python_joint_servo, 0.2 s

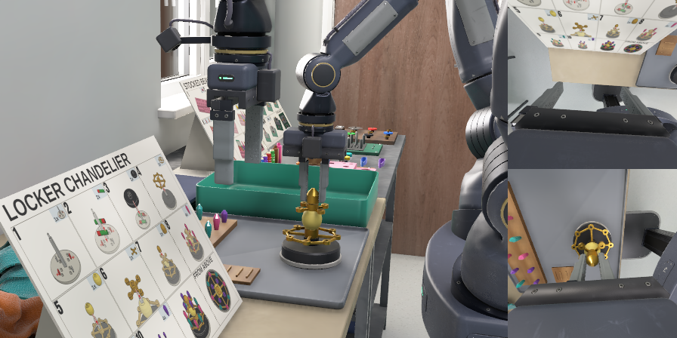R joints -23 24 -14 117 -20 46 113, 389 -163 131, 0 0 -100, -100 -4 0, 23. L joints -1 7 0 99 -21 76 7, 400 280 281, 0 0 -100, 0 -100 0, 110. Torso joints 514. Base. Camera 167 1071 461, 26 -94 -22, -96 -27 2
right.servo_j([-0.401, 0.416, -0.242, 2.036, -0.348, 0.794, 1.967])
right.gripper.move(0.023)
left.servo_j([-0.022, 0.114, 0.003, 1.727, -0.361, 1.326, 0.118])
left.gripper.move(0.110)
torso.move(0.514)
base.move(0.000, 0.000, 0.000)

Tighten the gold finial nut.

right.servo_j([-0.481, 0.428, -0.341, 2.037, -0.291, 0.780, 2.328])
right.gripper.move(0.000)
left.servo_j([-0.022, 0.114, 0.003, 1.727, -0.361, 1.327, 0.118])
